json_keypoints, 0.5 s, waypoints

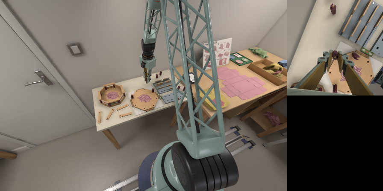R 749 -123 111, 1 -1 -100, -94 -34 0, 21. Camera 51 183 807, 59 -23 -78, -36 -93 0
{"arm": {"points": [748.1, -121.8, 230.6, 768.0, -116.1, 110.6, 729.4, -129.8, 110.6]}}

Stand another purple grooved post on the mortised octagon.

{"arm": {"points": [728.3, -48.9, 228.4, 732.6, -40.3, 108.4, 723.6, -58.1, 108.4]}}
